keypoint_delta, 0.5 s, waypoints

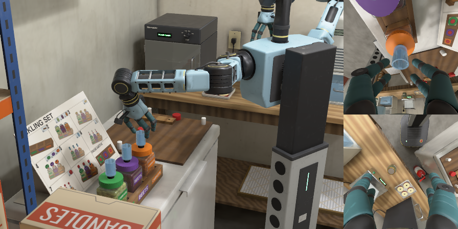R 439 547 2164, 0 100 0, -83 0 -56, 112, tips 19 -66 131, 19 66 131, -19 66 131, -19 -66 131. L -99 701 1496, 26 91 31, -76 0 65, 44, tips 19 30 131, 19 -30 131, -19 -29 131, -19 29 131. Base. Camera 905, 0 40 92, 100 0 0

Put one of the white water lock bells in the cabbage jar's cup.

R500500500 L507452570489511469472511483t500494500i500505500m500505500r500495500 B500500500
